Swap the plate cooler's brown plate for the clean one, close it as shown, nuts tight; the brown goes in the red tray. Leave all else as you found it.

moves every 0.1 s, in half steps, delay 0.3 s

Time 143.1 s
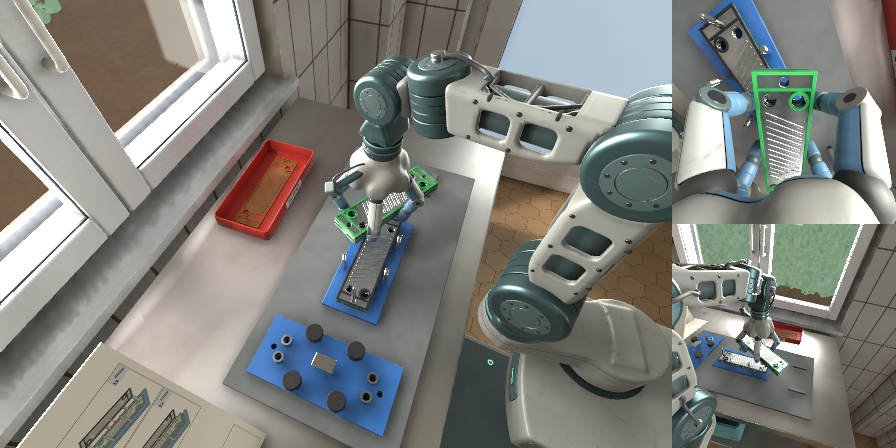C554 R515639354500600500508500600083t500449656i551500657m500551657r449500657e571560310

R485496449500466500500
R486496454500468497500
R489496465500476497500
R492496479500486500500
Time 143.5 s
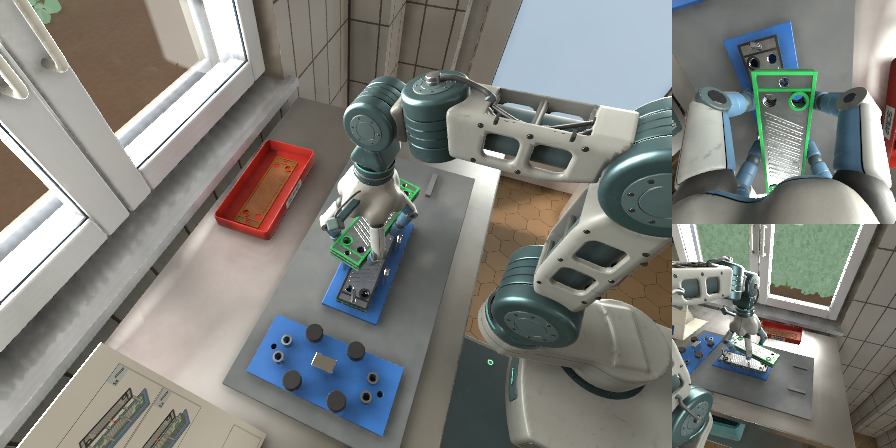C554 R511639341500600500478500598083t500449656i551500657m500551657r449500657e573560306

R498496490
R500498497
hold
hold
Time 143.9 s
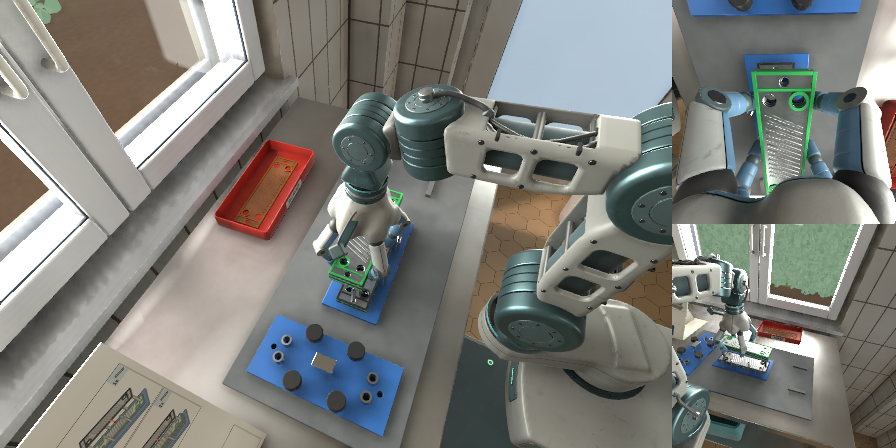C554 R508639334500600500463501593083t500449656i551500657m500551657r449500657e573560305

R500496500503500500500
hold
R501496499
hold
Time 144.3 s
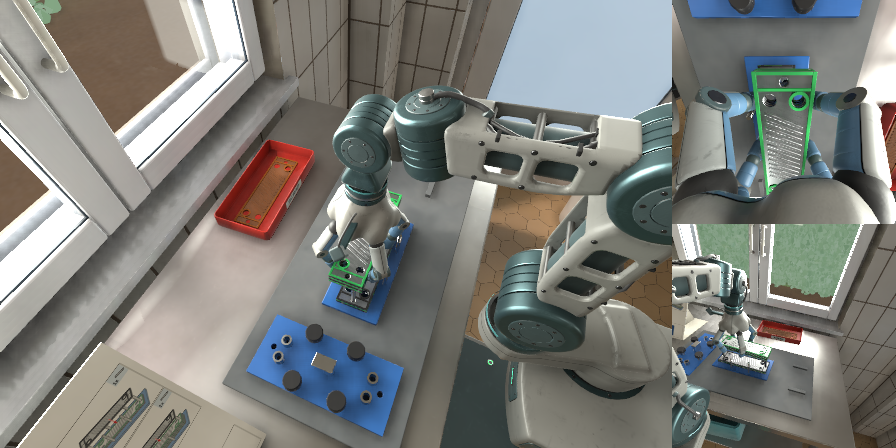C554 R508639334500600499463501593083t500449656i551500657m500551657r449500657e573560305

hold
hold
R511500497500498500500
R520504494
R515510495
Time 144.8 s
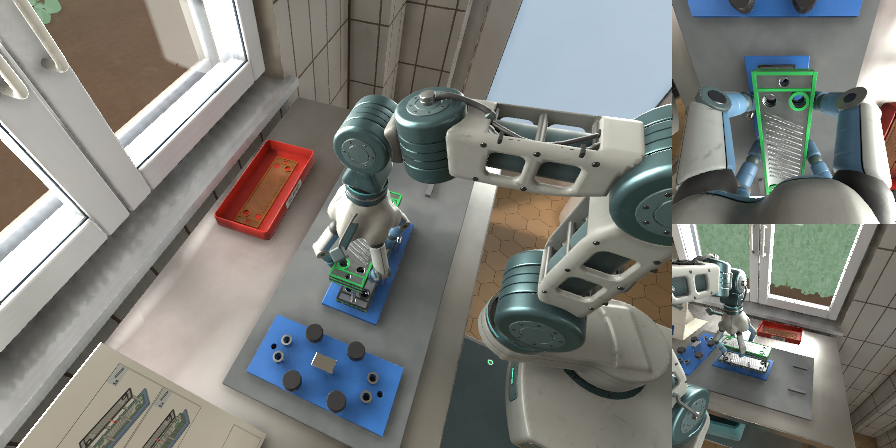C554 R508639334500600500463500593083t500449656i551500657m500551657r449500657e573560304

R506518497
R500520500
R500516500
R503514500
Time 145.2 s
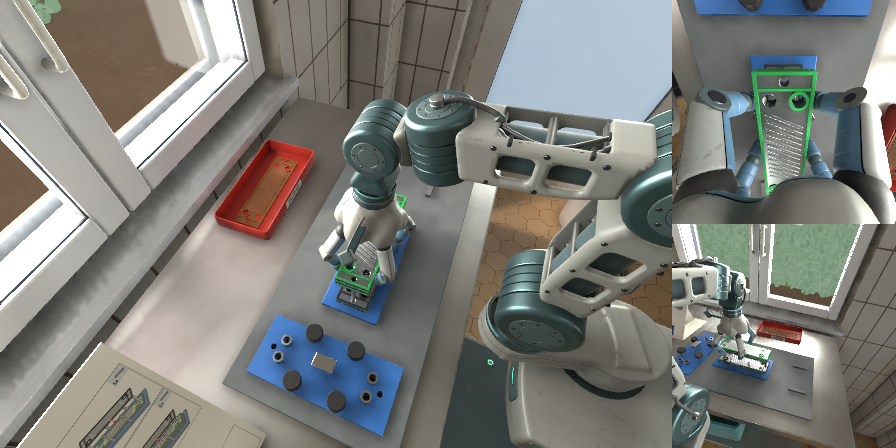C554 R511640333500600500462500593083t500449656i551500657m500551657r449500657e575561303

R501514499
R500514500
R500514500
R500514500
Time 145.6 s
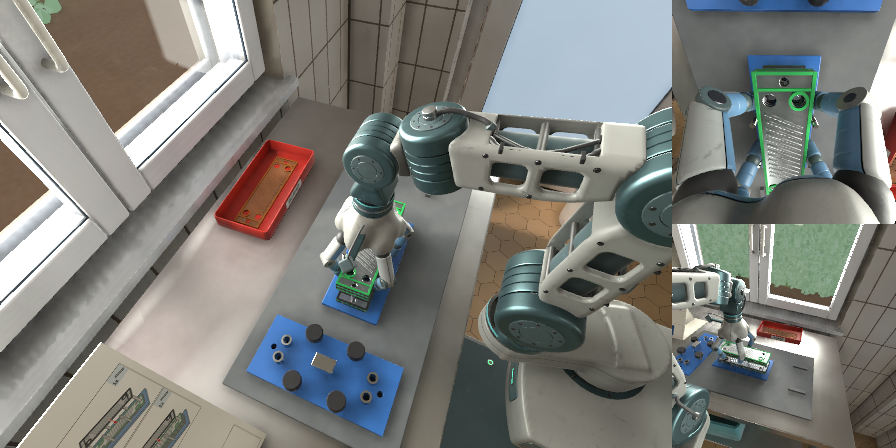C554 R511645333500600499462501593083t500449656i551500657m500551657r449500657e574560304

R500514500
R500514500
R501512501t500521496i464501488m499463487r537501487
R501512501
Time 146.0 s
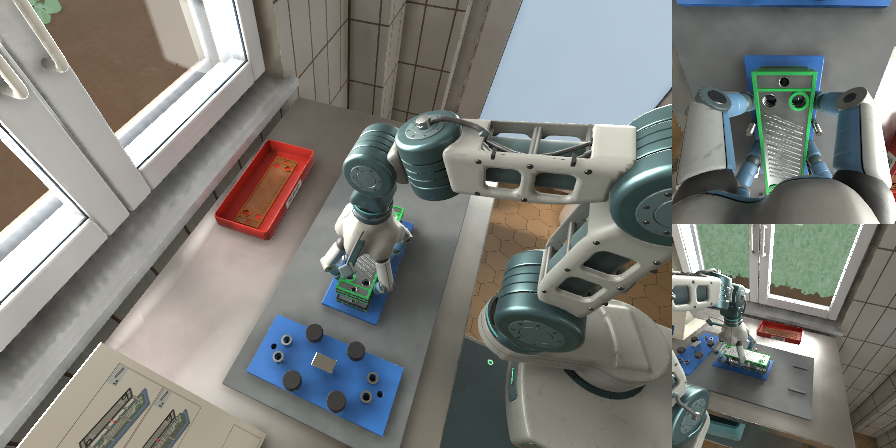C554 R511649333500600499462500593083t500449656i551500657m500551657r449500657e573560304

R500512500
hold
hold
R500502500t500517497i472501493m499472492r528501492
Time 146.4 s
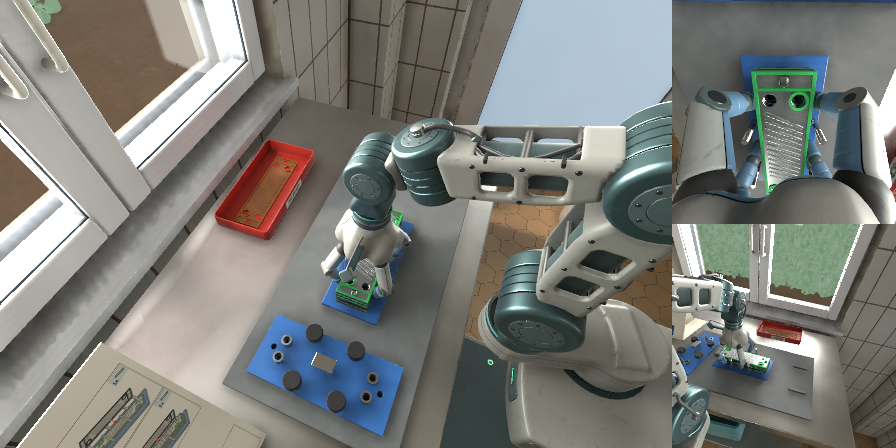C554 R511653333500600499462500593083t500449657i551500657m500551657r449500657e572560305

Rt500506499i490500498m500490498r510500498
Rt500499500i501500500m500501500r499500500
Rt500497500i503500500m500503500r497500500
Rt500495500i504500500m500504500r496500500
Rt500493500i507500500m500507500r493500500
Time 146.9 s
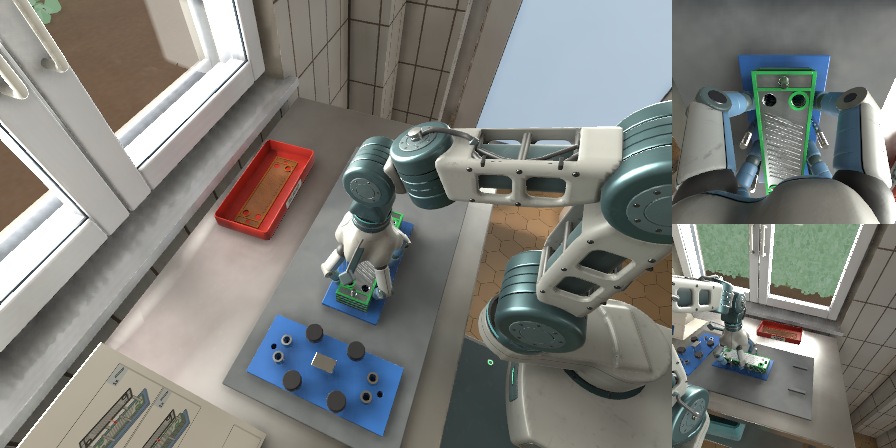C554 R511654333500600500462500593085t500448657i552500657m500552657r448500657e571560305

Rt500493500i507500500m500507500r493500500
Rt500497500i504500500m500504500r495500500
R500498500i501500500m500501500r499500500
R500486500
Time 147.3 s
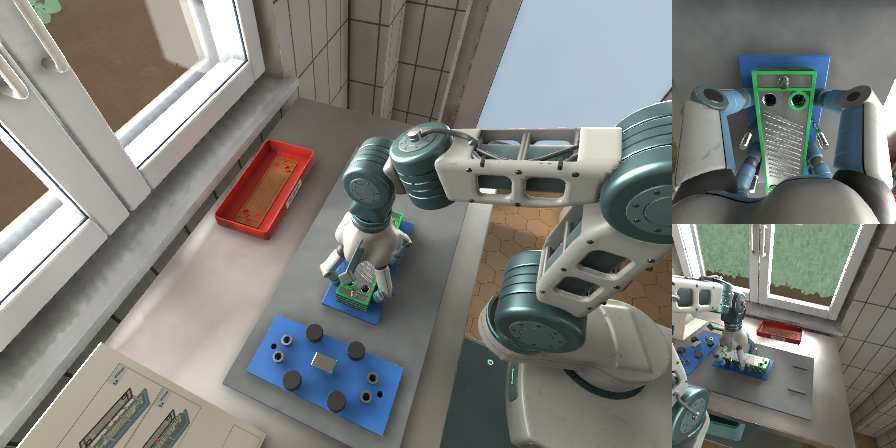C554 R511654333500600500462500593097t500442657i558500657m500558657r442500657e571560305

R500468500
R503440500
R498420493500496500500t500507500i494500500m500494500r506500500
R484426462500480500500t500513500i488500500m500488500r512500500
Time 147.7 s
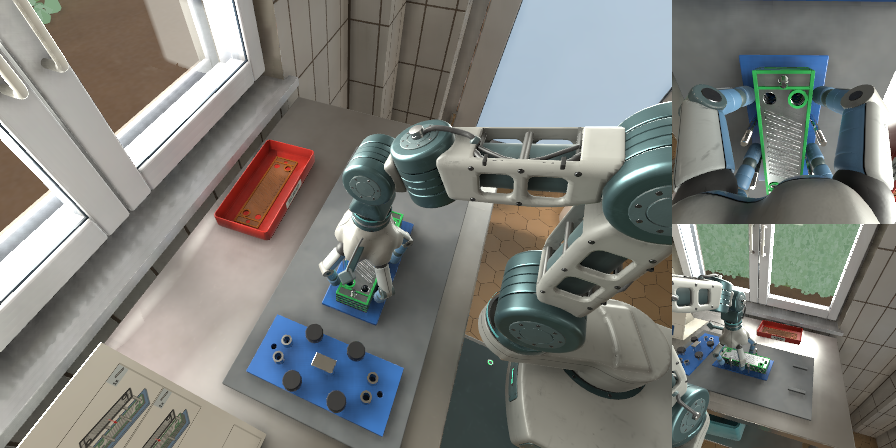C554 R511650333500600500462500593101t500440657i560500657m500560657r440500657e573560304

R467446424500462500500t500512500i488500500m500488500r512500500
R457472395499448499500t500512500i488500500m500488500r512500500
R451492381499440499500t500511500i488500500m500488500r512500500
R449500377500438500500t500511500i488500500m500488500r512500500
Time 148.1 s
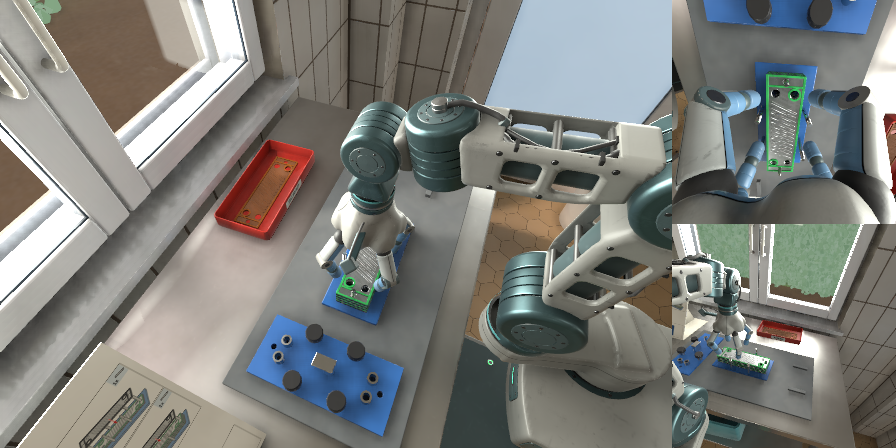C554 R509637328499600500453499588085t500449657i553500657m500553657r447500657e576561302

R449502379500438500500t500511500i488500500m500488500r512500500
R458512399500448500500t500502500i496500499m500496499r504500499
R467526424499462501500t500509497i485500495m500484495r515500495
R484532459499480501500t500502500i497500499m500496499r503500499
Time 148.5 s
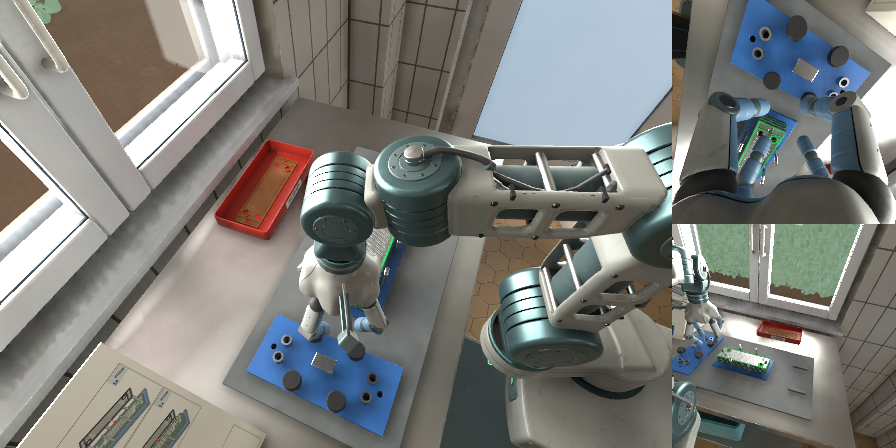C554 R498635302500600500420500560056t500463657i539500657m500539657r461500657e571560298

R495532487499492501500t500510497i486500495m500485495r515500495
R500520500t500498502i503500503m500504503r497500503
Rt500505499i492500498m500492498r507500498
Rt500496502i507500503m500507503r493500503
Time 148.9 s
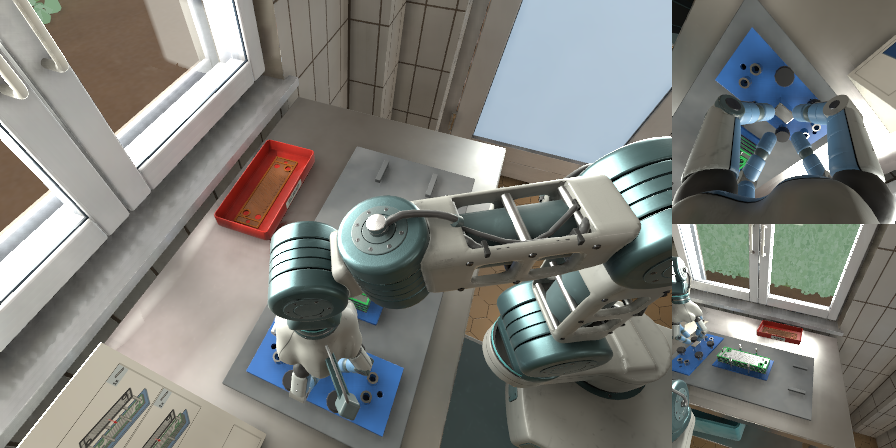C554 R492641289500600501408500539036t500471656i527500655m500527655r473500655e563561294

Rm500506502
R500500503
hold
Ri501500501
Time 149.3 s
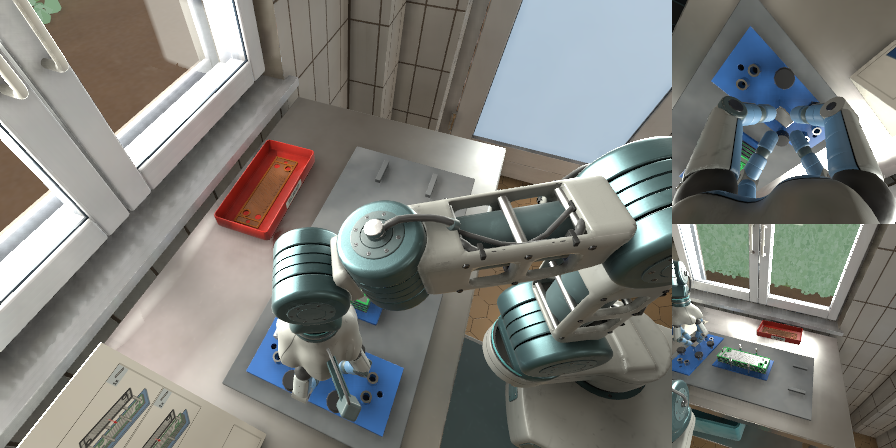C554 R492642289500600500408500539036t500471656i527500655m500526656r473500656e563561294

hold
R500502500
R500510500
R503522500
R503530500500502500500
R500534500
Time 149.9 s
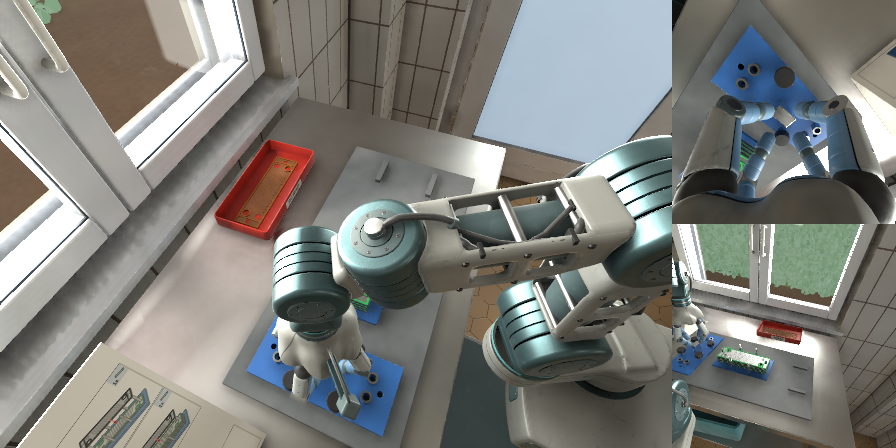C554 R492642289500600500408500539043t500469657i532500658m500531657r469500657e563561294

R500532500
R500526500
R500514500
R500504500
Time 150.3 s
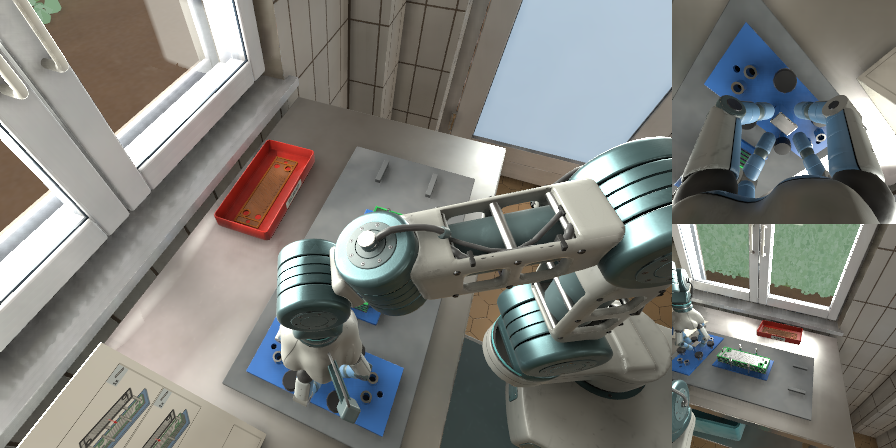C554 R492648289500600500408500540043t500469657i532500658m500531657r469500657e561561294

hold
Rt500504500i495500500m500495500r504500500
hold
Rt500504500i495500500m500495500
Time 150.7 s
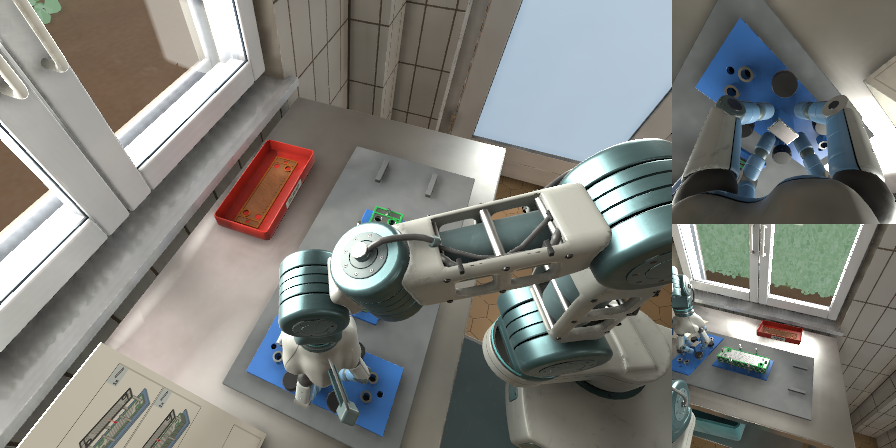C554 R492651289500600500408500540043t500469657i532500658m500531657r469500657e560562294

Rt500504500i495500500m500495500r504500500
Rt500504500i495500500m500495500r504500500
Rt500504500i495500500m500495500r504500500
Rt500499500i495500500m500501500r504500500
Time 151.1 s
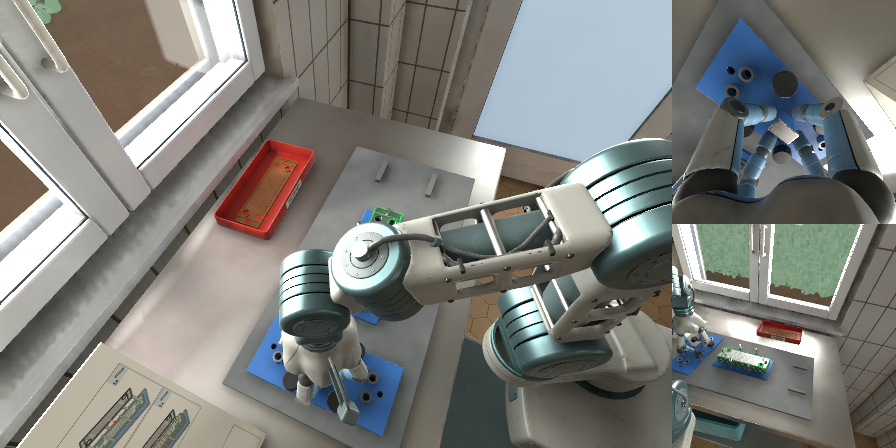C554 R492651289500600500408500540034t500473657i527500658m500526657r472500657e560562294

Rt500499500i495500500m500501500r504500501
Ri495500500r504500501
Ri494500500r504500500
Ri494500500r506500500
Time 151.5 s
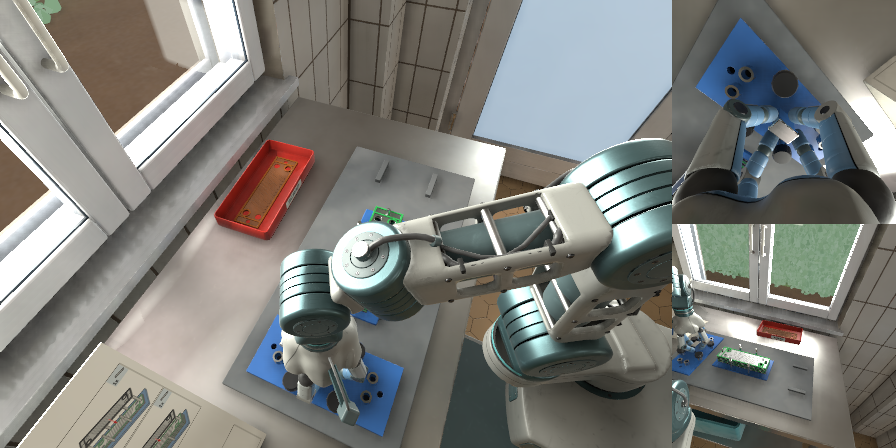C554 R492651289500600500408500540031t500475658i521500658m500525658r477500657e560562294

Ri494500500r506500500
Ri499500500r505500500
Ri498500499m500498499r501500499
Rt500511495i482500489m500482491r517500490
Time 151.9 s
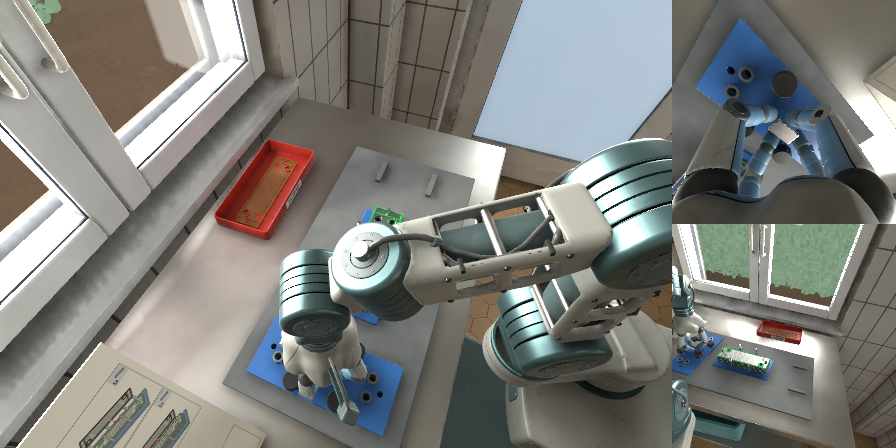C554 R492651289500600500408500540031t500475658i515500658m500525658r483500658e560562294

Rt500520490i469500480m500469483r529500481
Rt500520489i467500477m500468481r531500479
R501492501t500519490i468500478
R501486501m500470482
R500482500t500520489i467500476m500468480r531500477
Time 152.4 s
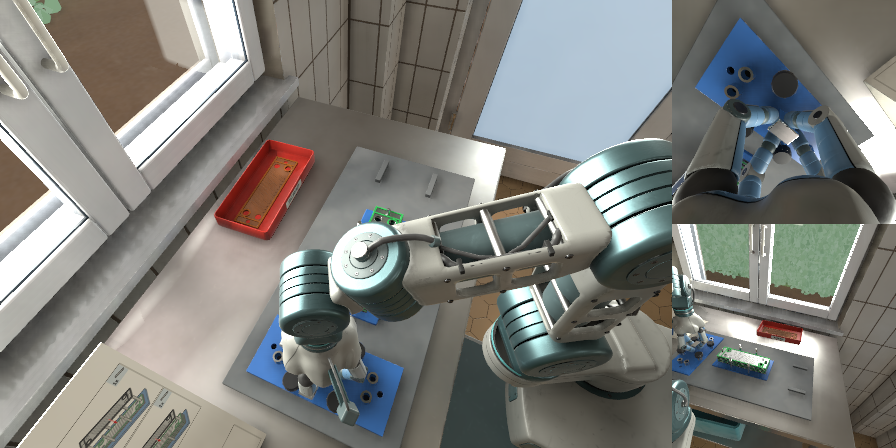C554 R492652289500600500408500540026t500477656i513500657m500522657r486500657e560562294

R500480500t500523487i463500472m500464476r535500473
R500484500t500525485i460500468m500461473r538500470
R500484500t500526485i459500466m500459471r539500468
hold
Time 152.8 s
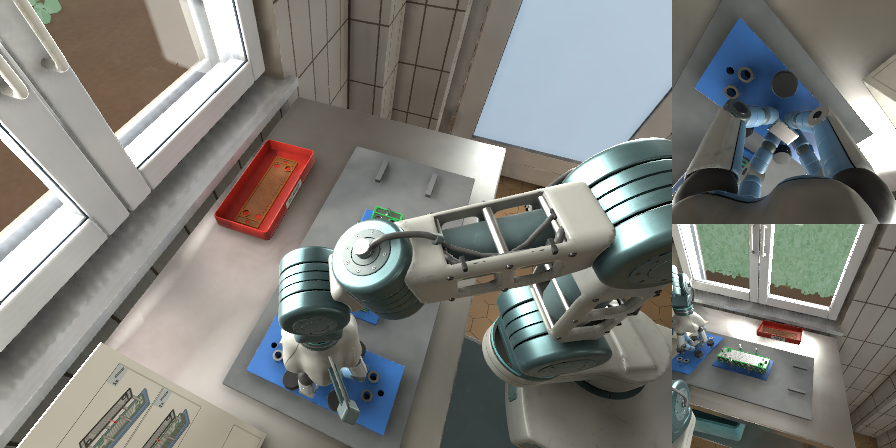C554 R492650289500600500408500540025t500478656i513500657m500522657r486500657e561561294

hold
R500480500
R500460500
R501430501
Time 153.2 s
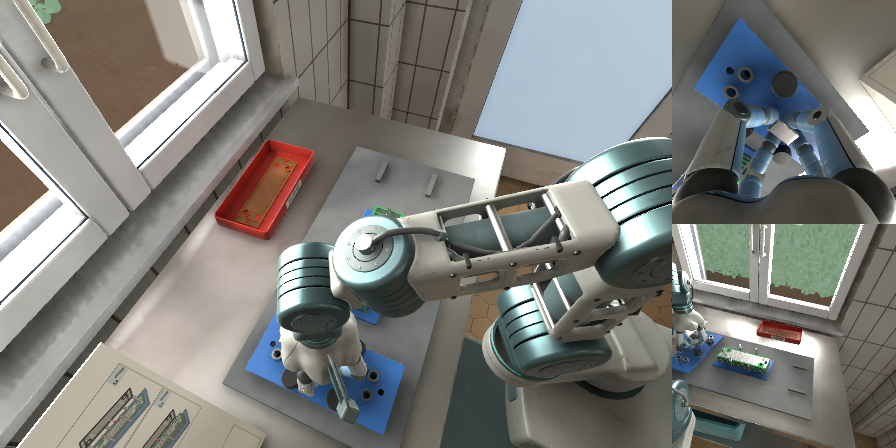C554 R492648289500600500408500540025t500478656i512500657m500522657r486500657e561561294

R504412504500502500500
R509420517500514500500
R513440529500526500500
R518466539500534500500
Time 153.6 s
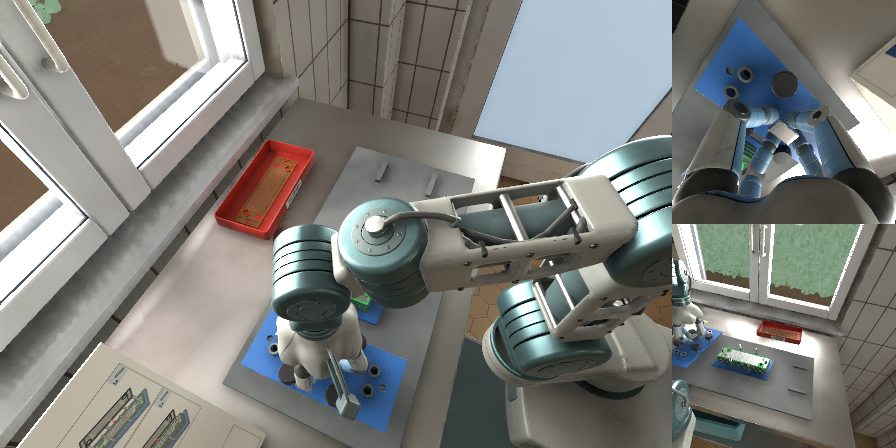C554 R492639289500600500408500540025t500478656i512500657m500522657r486500657e563561294

R522486541500536500500
R524496542500538497500
R521496542500538500500e516500498
R519496543500538500500
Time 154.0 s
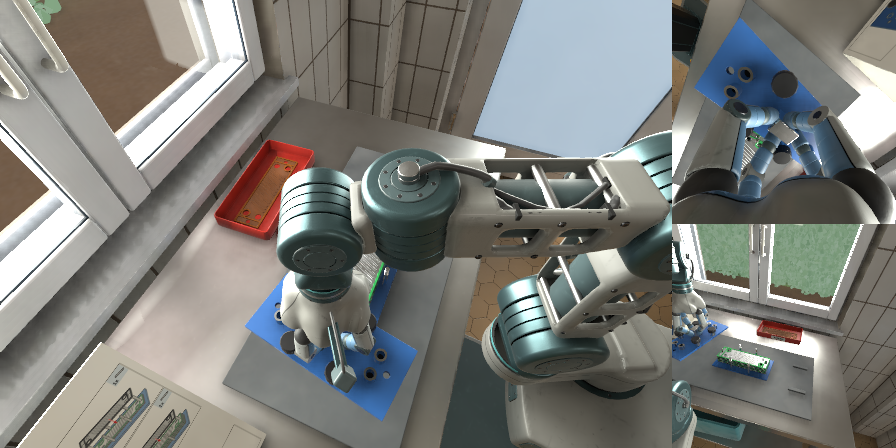C554 R496629297499600500420500560025t500478656i512500657m500522657r486500657e569561296

R521496542500536500500
R522496543501536499500
R522494543500538500500
R521494542500538500500
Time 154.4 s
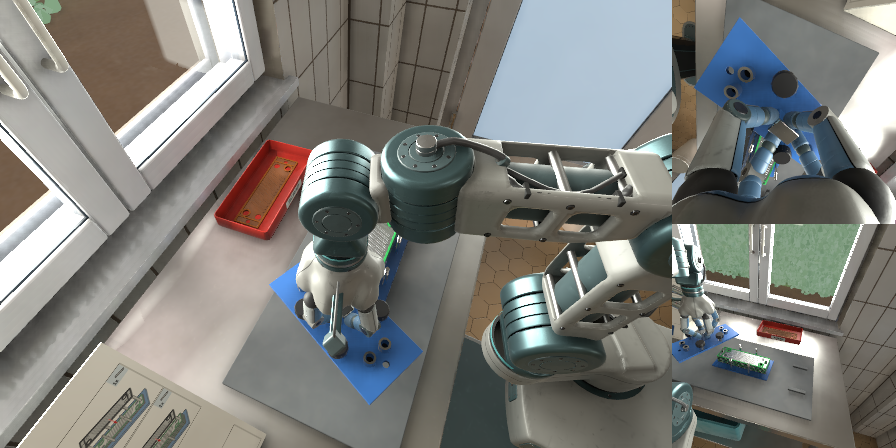C554 R500629304500600500437500578025t500478656i512500657m500522657r486500657e571561296

R521494542500538500500
R522496543501538499500
R522496543501536499500
R521494542500536500500
